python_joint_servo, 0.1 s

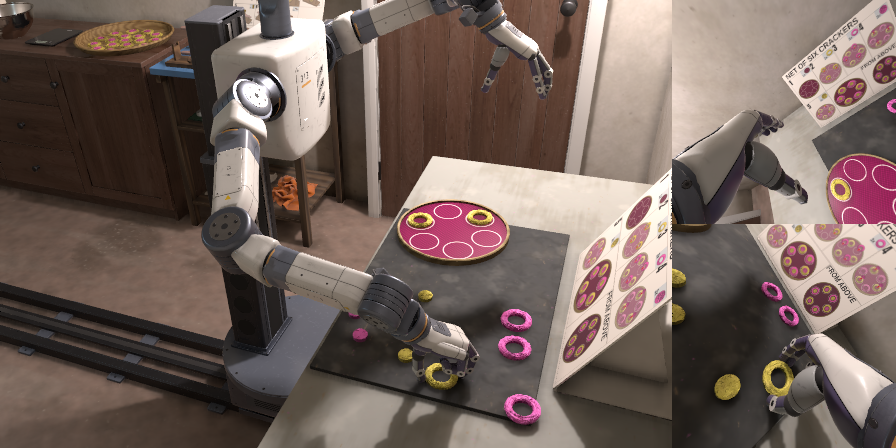R joints 42 61 -33 62 93 -65 -51, 589 -519 24, 0 0 -100, 82 57 0, 55, tips 15 11 124, 24 82 125, 6 81 125, -10 40 66, -22 39 60. L joints 113 14 -85 82 76 -90 68, 599 -15 356, 0 0 -100, -100 0 0, 96, tips 15 12 123, 21 -106 124, 4 -106 125, -13 -107 122, -28 -104 102. Torso joints 641. Base. Camera 781 -1353 894, -35 76 -54, 92 38 -6
right.servo_j([0.733, 1.065, -0.580, 1.084, 1.630, -1.138, -0.884])
right.gripper.move(0.055)
right.move_thumb(0.015, 0.011, 0.124)
right.move_index(0.024, 0.082, 0.125)
right.move_middle(0.006, 0.081, 0.125)
right.move_ring(-0.010, 0.040, 0.066)
right.move_little(-0.022, 0.039, 0.060)
left.servo_j([1.965, 0.243, -1.480, 1.431, 1.325, -1.565, 1.179])
left.gripper.move(0.096)
left.move_thumb(0.015, 0.012, 0.123)
left.move_index(0.021, -0.106, 0.124)
left.move_middle(0.004, -0.106, 0.125)
left.move_ring(-0.013, -0.107, 0.122)
left.move_little(-0.028, -0.104, 0.102)
torso.move(0.641)
base.move(0.000, 0.000, 0.000)

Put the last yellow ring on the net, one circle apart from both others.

right.servo_j([0.730, 1.067, -0.580, 1.088, 1.627, -1.132, -0.872])
right.gripper.move(0.040)
right.move_thumb(0.015, 0.012, 0.124)
right.move_index(0.024, 0.078, 0.125)
right.move_middle(0.006, 0.080, 0.125)
right.move_ring(-0.010, 0.040, 0.065)
right.move_little(-0.021, 0.039, 0.059)
